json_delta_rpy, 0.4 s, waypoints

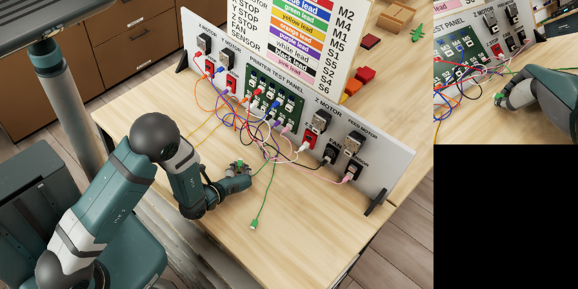R 32 560 9, -57 72 -39, 78 62 1, 5, tips 17 30 126, 16 56 125, 7 43 67. Base. Camera 496 30 1009, -45 42 -78, 69 73 -1

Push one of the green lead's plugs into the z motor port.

{"arm": {"position": {"x": 2.2, "y": 0.9, "z": -0.7}, "rotation": {"roll": -0.4, "pitch": 0.2, "yaw": -0.3}, "grip": 0.00, "thumb": {"thumb_x": -0.4, "thumb_y": 22.0, "thumb_z": -8.0}, "index": {"index_x": 2.5, "index_y": -15.6, "index_z": -6.0}, "middle": {"middle_x": 0.0, "middle_y": 0.2, "middle_z": 1.3}}, "base": {"forward": 0.2, "left": 0.0, "turn_left": 0.0}}
